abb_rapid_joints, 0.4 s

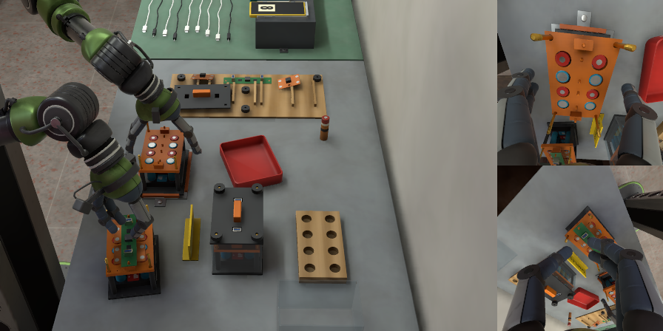R joints -7 -28 138 -17 -74 -154, 338 -221 172, 0 0 -100, -94 34 0, 23, tips 0 -20 145, 12 19 147, -12 20 147. L joints -43 -26 121 -32 -72 -123, 306 85 79, -1 -1 -100, 98 18 -1, 126, tips 0 74 146, 12 -74 147, -12 -72 147. Torso joints 783. Base. Camera 685 -898 1004, -14 71 -69, 98 19 0
T_ROB_R: MoveAbsJ [-6.9,-28.0,137.6,-17.4,-73.6,-153.6], vmax, fine, tool0;
T_ROB_R: g_MoveTo 22.5;
T_ROB_R: Set_thumb [0.0,-20.3,145.2];
T_ROB_R: Set_index [11.5,19.1,146.7];
T_ROB_R: Set_middle [-11.5,19.5,146.9];
T_ROB_L: MoveAbsJ [-43.0,-25.8,120.7,-32.3,-71.5,-122.7], vmax, fine, tool0;
T_ROB_L: g_MoveTo 126.1;
T_ROB_L: Set_thumb [0.0,73.5,146.0];
T_ROB_L: Set_index [11.5,-73.9,147.0];
T_ROB_L: Set_middle [-11.5,-71.6,147.5];
Set_torso [783.3];
Set_base [0.0,0.0,0.0];

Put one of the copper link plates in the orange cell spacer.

T_ROB_R: g_MoveTo 23.1;
T_ROB_R: Set_thumb [0.0,-20.4,145.1];
T_ROB_R: Set_index [11.5,19.8,146.7];
T_ROB_R: Set_middle [-11.5,20.3,146.9];
T_ROB_L: MoveAbsJ [-43.1,-25.6,124.3,-32.9,-76.5,-121.9], vmax, fine, tool0;
T_ROB_L: Set_thumb [0.0,75.6,145.1];
T_ROB_L: Set_index [11.5,-74.3,146.9];
T_ROB_L: Set_middle [-11.5,-74.0,146.5];
Set_base [0.0,0.1,0.0];
